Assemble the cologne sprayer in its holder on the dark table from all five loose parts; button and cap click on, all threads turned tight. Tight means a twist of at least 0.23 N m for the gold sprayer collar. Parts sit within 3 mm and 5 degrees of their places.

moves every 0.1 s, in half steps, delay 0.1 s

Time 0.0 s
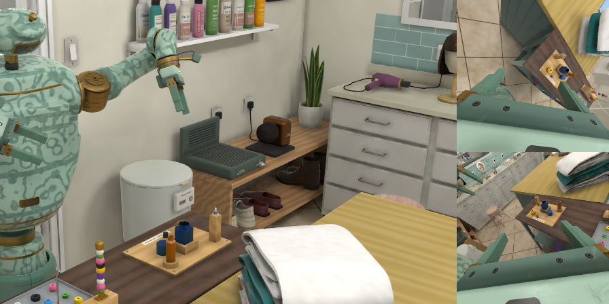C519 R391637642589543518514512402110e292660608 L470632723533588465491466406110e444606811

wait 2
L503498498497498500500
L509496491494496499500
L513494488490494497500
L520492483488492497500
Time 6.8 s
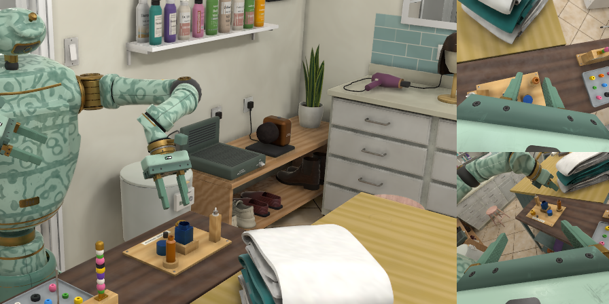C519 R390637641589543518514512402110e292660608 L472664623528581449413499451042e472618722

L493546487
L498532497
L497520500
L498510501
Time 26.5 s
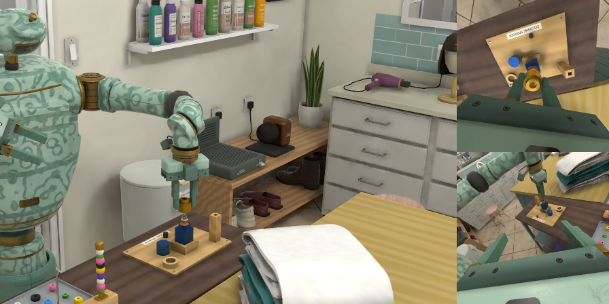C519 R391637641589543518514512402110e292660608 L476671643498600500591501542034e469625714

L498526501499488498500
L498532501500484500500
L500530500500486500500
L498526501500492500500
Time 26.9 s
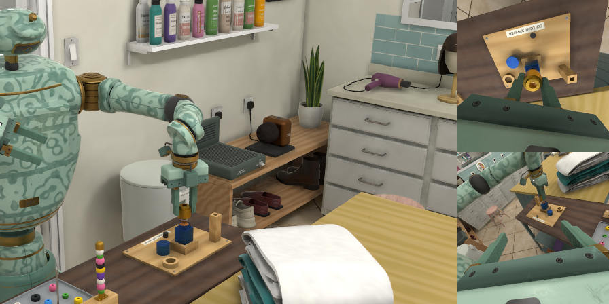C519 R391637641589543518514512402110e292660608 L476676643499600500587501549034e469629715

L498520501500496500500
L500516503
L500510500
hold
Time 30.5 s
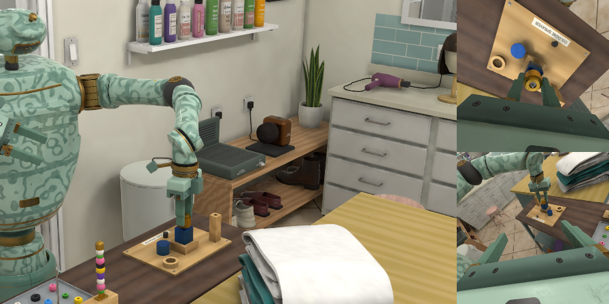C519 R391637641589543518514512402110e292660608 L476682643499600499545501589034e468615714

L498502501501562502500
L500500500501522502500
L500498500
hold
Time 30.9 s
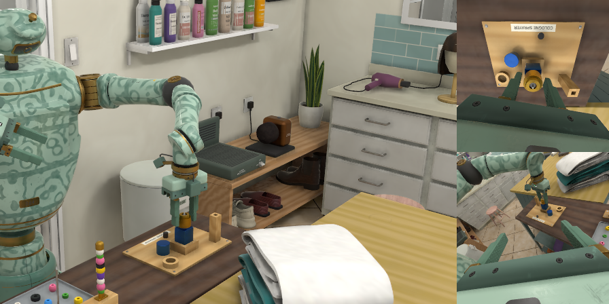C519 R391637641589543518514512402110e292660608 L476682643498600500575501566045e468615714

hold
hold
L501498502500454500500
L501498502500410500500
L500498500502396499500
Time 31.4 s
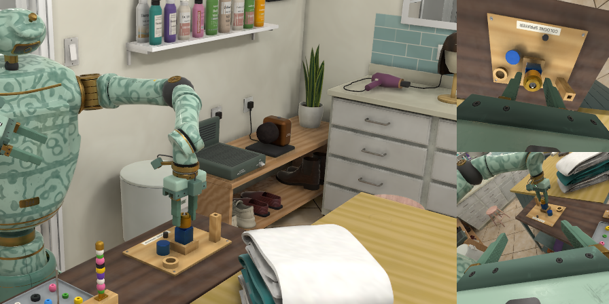C519 R391637641589543518514512402110e292660608 L476682643498600500558501582045e468615714

L500498500502394499500
L499498498499394498500
L500498500499394498500
L498500501500394500500
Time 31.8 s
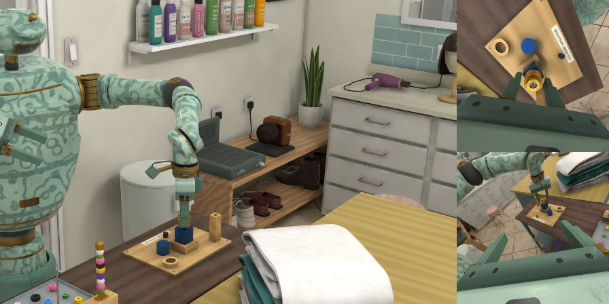C519 R391637641589543518514512402110e292660608 L476682643499600500482500598045e468616714

L498500501500394500500
L500500500500394500500
L500498500500394500500
L498498501500392500500
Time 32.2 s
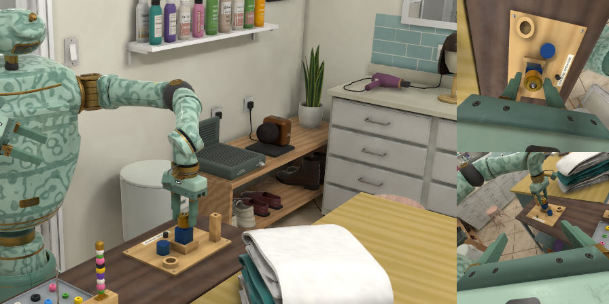C519 R391637641589543518514512402110e292660608 L476682643498600500416498555045e468617714

L500498503500394500500
L498500501500394500500
L498500501500394500500
L500500500500394500500
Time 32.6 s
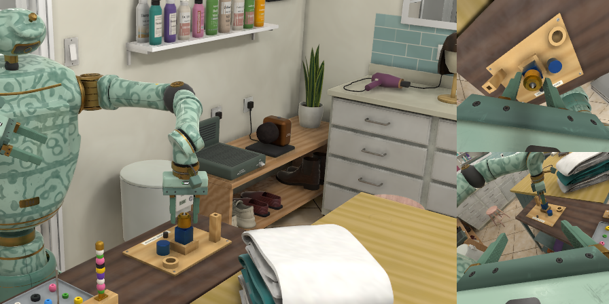C519 R391637641589543518514512402110e292660608 L476682643498600500403498477045e468619714

L500498500500394500500
L501498502502394499500
L498500501502394499500
L498500501500394500500
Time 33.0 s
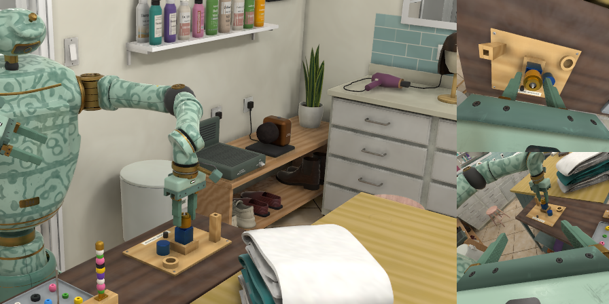C519 R391637641589543518514512402110e292660608 L476682643498600500449499414045e469621714

L498498501500394500500
L501498502500394500500e501518502
L500500500500394500500
L500500500500394500500
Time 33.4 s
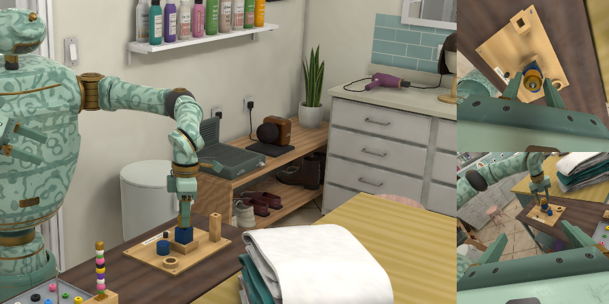C519 R391637641589543518514512402110e292660608 L476681643498600500517500401045e469624715

L498500501502394499500
L498500501502394499500
L498498501500394500500
L498498501500394500500
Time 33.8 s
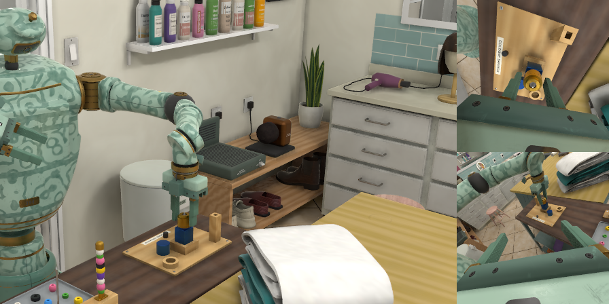C519 R391637641589543518514512402110e292660608 L476682643499600500588501453045e469627715

L500500503500394500500
L500498500500394500500
L500498500500402500500
L500500500500438500500
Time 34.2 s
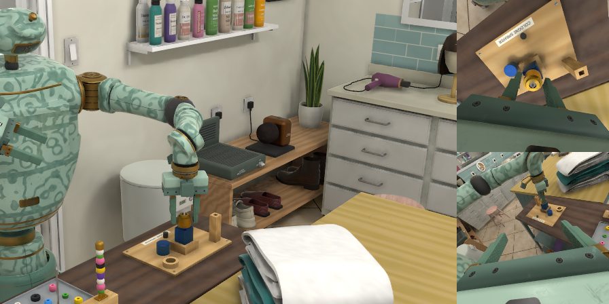C519 R391637641589543518514512402110e292660608 L476681643499600500595501530045e469629715

hold
hold
L498498501500500500484
hold
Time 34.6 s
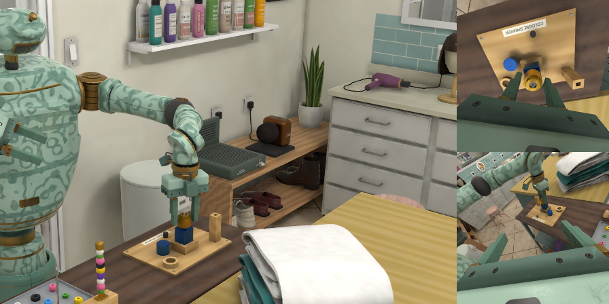C519 R391637641589543518514512402110e292660608 L476681643499600500588501547044e469631715

hold
hold
L498498501500500500494
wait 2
L498500501500546500500
L498500501500590500500
L500500500500606500500
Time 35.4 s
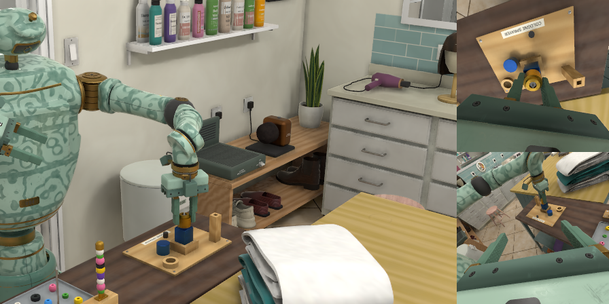C519 R391637641589543518514512402110e292660608 L476681643499600500590501543034e469630715

L500500500500606500500
L498500501500606500500
L500502500500606500500
L500502500500608500500
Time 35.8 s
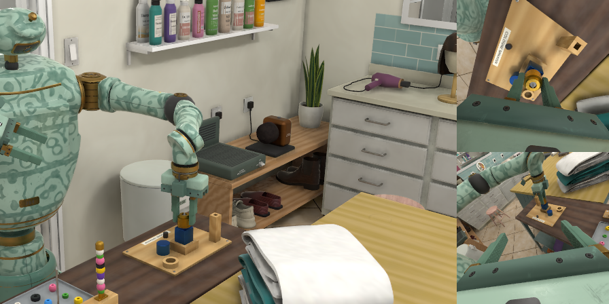C519 R390637641589543518514512402110e292660608 L476682643499600500590501457034e469627715

L500502500498608501500
L500502500498606501500
L500502500500606500500
L500502500500606500500
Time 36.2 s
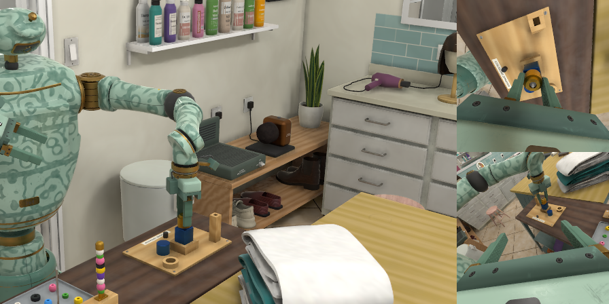C519 R390637642589543518514512402110e292660608 L476682643498600500540500408034e469624715

L500502500498608501500
L500502500498608501500
L500502500500606500500
L500502500500606500500
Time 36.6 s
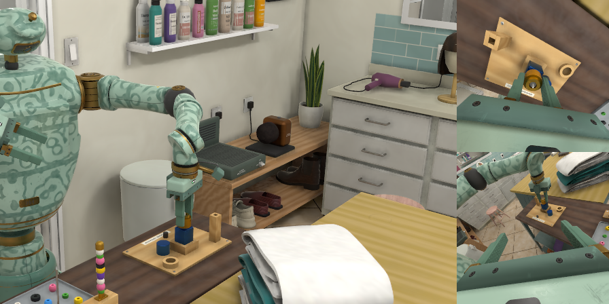C519 R390637642589543518514512402110e292660608 L476682643498600500452499412034e469622714

L500502500498606501500
L500502500498608501500
L500502500500608500500
L500502500500606500500
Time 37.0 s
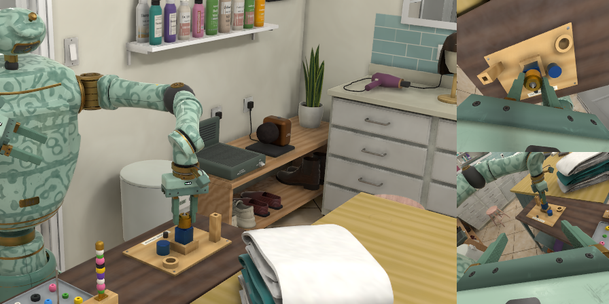C519 R390637642589543518514512402110e292660608 L476682643498600500403498474034e468619714

L500502500498606501500
L500502500500608500500
L500502500500608500500
L500502500500608500500
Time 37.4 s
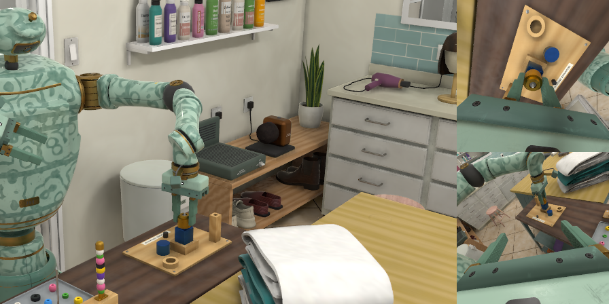C519 R390637642589543518514512402110e292660608 L476682643499600500415499552034e468618714

L498502501500606500500
L498502501500606500500
L500500500500606500500
L500500500500606500500
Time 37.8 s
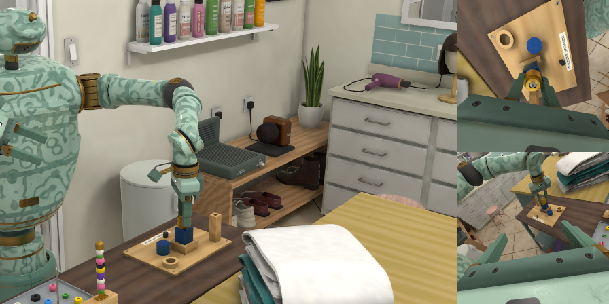C519 R390637641589543518514512402110e292660608 L476682643499600500469500595034e468616714

L500500500500606500500
L498500501500608500500
L498500501500600500511
L498500501500562500500
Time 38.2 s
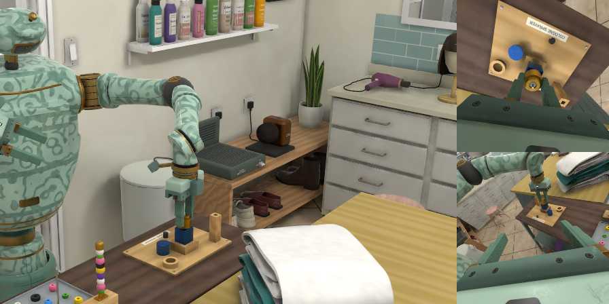C519 R390637641589543518514512402110e292660608 L476682643499600500556501583034e468615714

hold
L500500500
L500500500500500500500
hold
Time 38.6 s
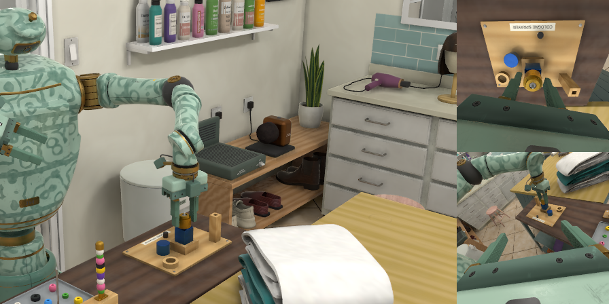C519 R391637641589543518514512402110e292660608 L476682643499600500576501564045e468614714

hold
L498498501500454500500
L498498501500410500500
L500498500500396500500
L500498500500394500500
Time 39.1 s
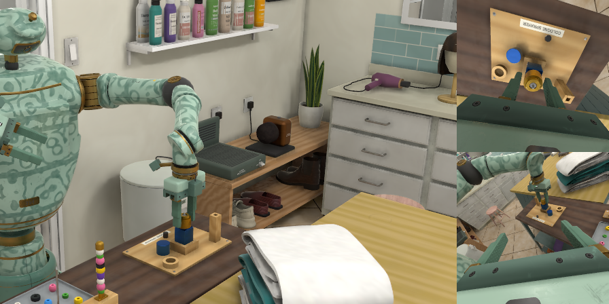C519 R391637641589543518514512402110e292660608 L476682643499600500551501586045e468615714

L500498500500392500500
L498498501500392500500
L500498503500394500500
L500498503500394500500
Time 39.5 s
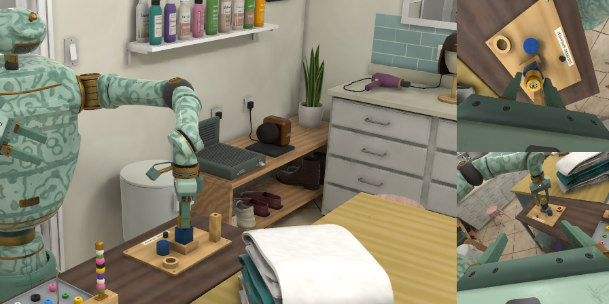C519 R391637641589543518514512402110e292660608 L476682642499600500473500596045e468616714

L500500500500394500500
L500500500500394500500
L498498501500394500500
L498498501500394500500
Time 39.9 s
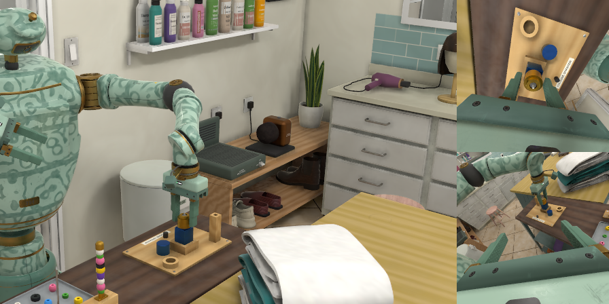C519 R391637641589543518514512402110e292660608 L476682643498600500417499556045e468618714

L500500500500394500500
L500500500500392500500
L498500501502394499500
L498498501500394500500
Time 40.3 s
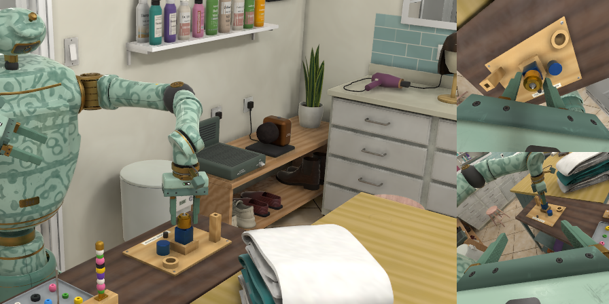C519 R391637641589543518514512402110e292660608 L476682642498600500402498479045e468619714

L498498501500394500500e502516503
L500500503500394500500
L501500502500394500500
L500498500500392500500
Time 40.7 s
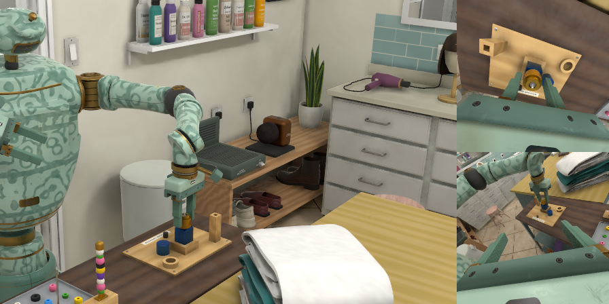C519 R391637641589543518514512402110e291659608 L476682643498600500447499415045e469622715

L500498500502394499500
L498500501500394500500
L498500501500394500500
L500498500500394500500
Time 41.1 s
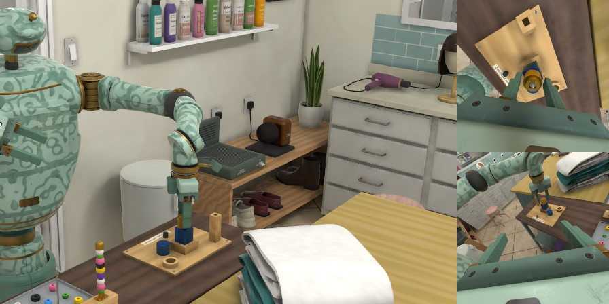C519 R390637641589543518514512402110e291659608 L476682643498600499535500406045e469624715

L500498500500394500500
L498500501500394500500
L498500501500394500500
L498500501500394500500
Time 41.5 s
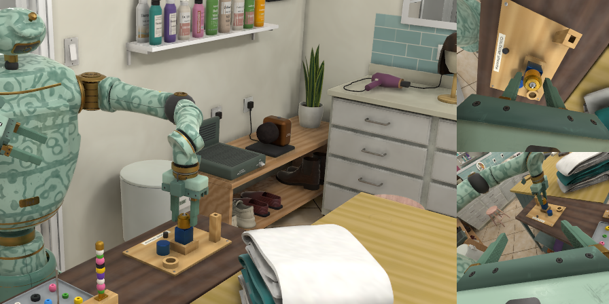C519 R390637641589543518514512402110e291659608 L476682643499600499588501452045e469627715

L498498501500394500500
L500498500500400500500
L500500500500438500500
L498500501500478500500
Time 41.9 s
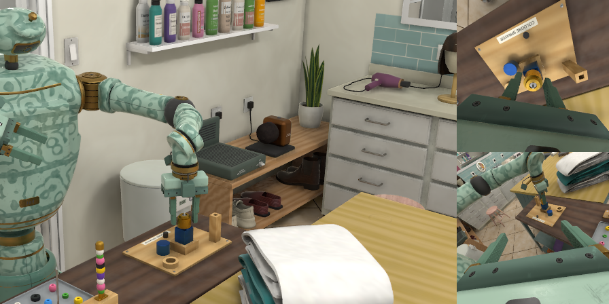C519 R391637641589543518514512402110e291659608 L476682643499600499593501537045e469630715

hold
L501498502500500500481
hold
hold
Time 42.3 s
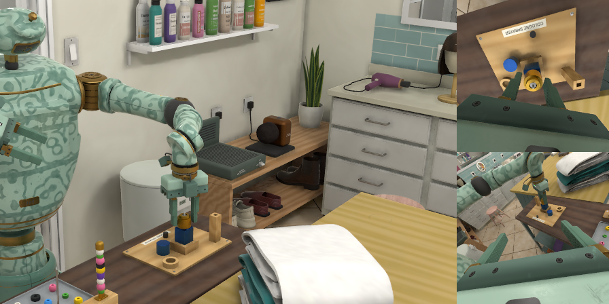C519 R391637641589543518514512402110e291659608 L476682643499600499588501547033e469630715

hold
hold
L498498501500502500490
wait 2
L498500501500544500500
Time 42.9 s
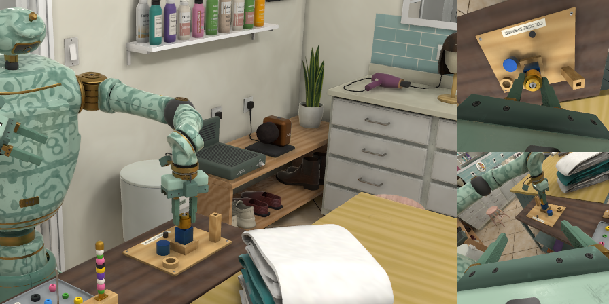C519 R391637641589543518514512402110e292659608 L476682643499600499589501546033e469630715

L500500500500590500500
L500500500500606500500
L500500500500606500500
L500502500500606500500
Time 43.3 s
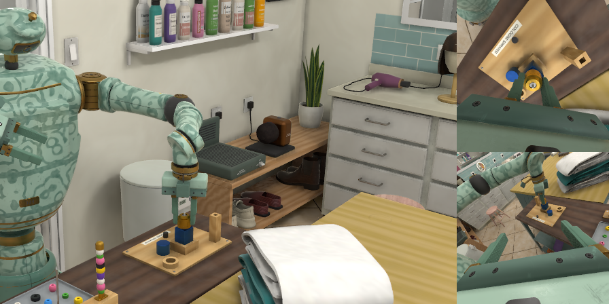C519 R390637642589543518514512402110e291659608 L476682643499600499599501484033e469628715

L500502500500606500500
L500502500500606500500
L500502500500606500500
L500502500500608500500
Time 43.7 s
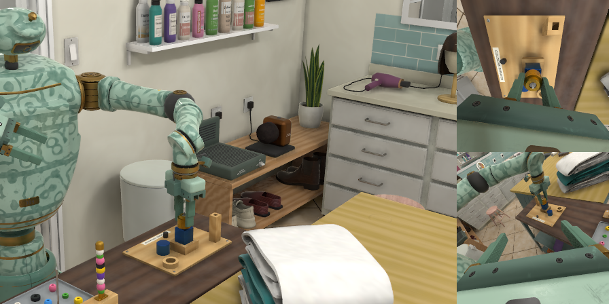C519 R390637642589543518514512402110e291659608 L476682643498600500557501418033e469625715

L500502500500608500500
L500502500500606500500
L500502500500606500500
L500502500500606500500
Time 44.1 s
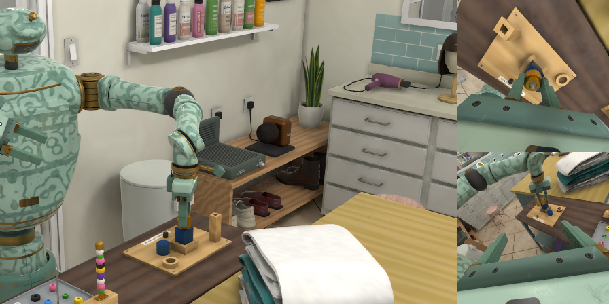C519 R390637642589543518514512402110e291660608 L476682643498600500490500401033e469623714

L500502500500606500500
L500502500499606498500
L500502500499608498500
L500502500500608500500
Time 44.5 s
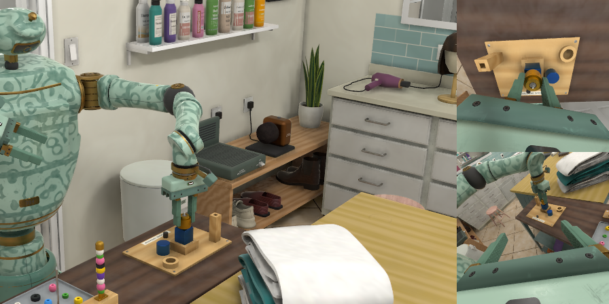C519 R390637642589543518514512402110e291659608 L476682643499600500415499447033e468620714

L500502500500606500500
L500502500500606500500
L500502500500608500500
L500502500500608500500
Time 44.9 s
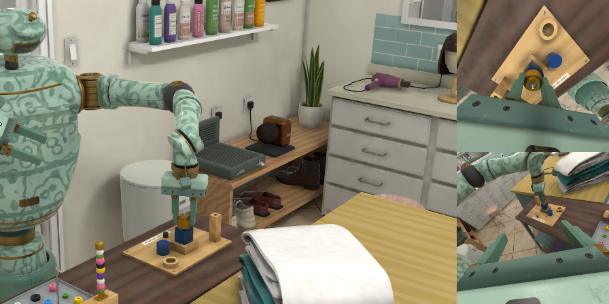C519 R390637642589543518514512402110e291659608 L476682643499600500403499525033e468618714

L500502500500606500500
L499502498500606500500
L499500498500606500500
L500502500500608500500
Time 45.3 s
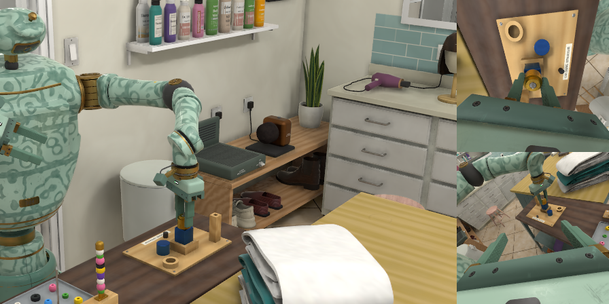C519 R390637642589543518514512402110e291659608 L476682643499600500442499582033e468617714

L498502501500608500500
L498500501500606500500
L500500500500606500500
L500500500500608500500
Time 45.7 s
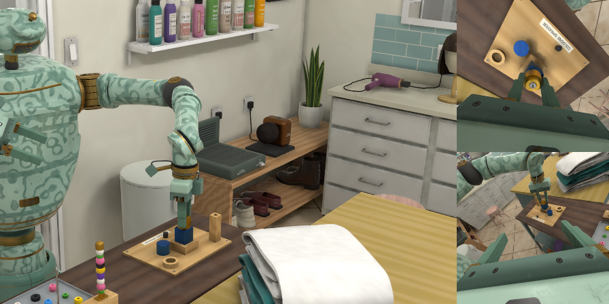C519 R391637641589543518514512402110e291659608 L476683643499600500529500596033e468615714

L500500500500600500512
L500500500500562500500
L498500501500522500500
L498500501
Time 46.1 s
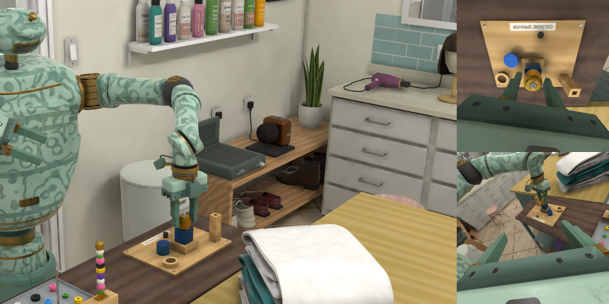C519 R391637641589543518514512402110e291659608 L476683643499600500577501564045e467614713

hold
hold
L500498500500454500500
L500498500500410500500
L498498501500396500500
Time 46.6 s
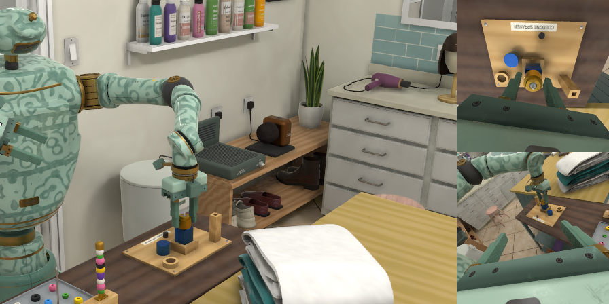C519 R391637641589543518514512402110e292659608 L476683643499600500568501573045e467615713

L498498501500396500500
L501498502500396500500
L501498502500396500500
L498498501500394500500
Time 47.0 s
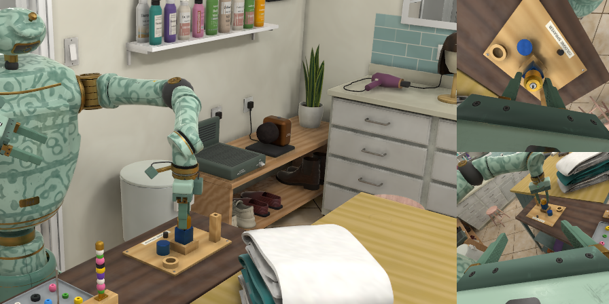C519 R391637641589543518514512402110e292659608 L476683643499600500496500600045e468616713

L498500501500394500500
L498500501500396500500
L498498501500396500500
L500498500499396498500
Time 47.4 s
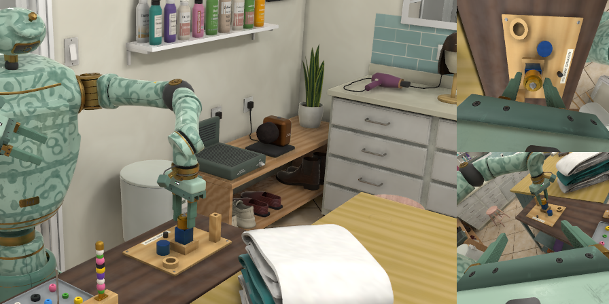C519 R390637641589543518514512402110e291659608 L476683643498600500432499574045e468617714

L500500500500404500500
L498500501500440500500
L498500501500478500500
hold
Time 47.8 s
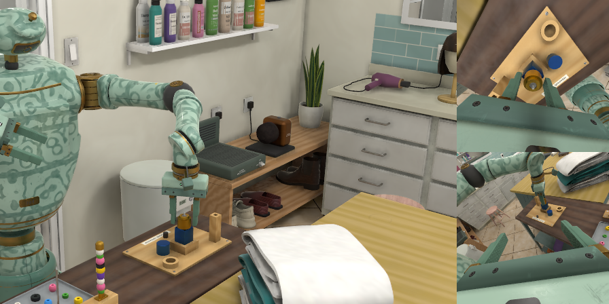C519 R391637641589543518514512402110e291659608 L476683643498600500400498508045e468618714

L500498500500500500481
hold
hold
hold
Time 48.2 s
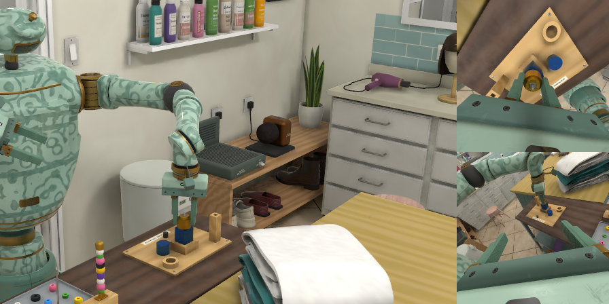C519 R391637641589543518514512402110e291659608 L476683643498600500400498506034e468618714

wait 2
L498500501500544500490
L498500501500586500500
L498500501500602500500
L497500500500606500500
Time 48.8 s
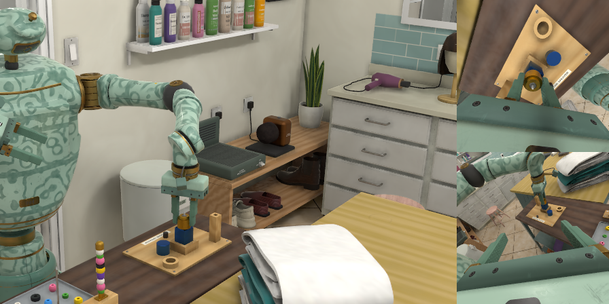C519 R391637641589543518514512402110e292659608 L476683643498600500404498527034e468618714

L497500500498606501500
L497500500500606500500
L498502501500608500500
L501500502500602500490
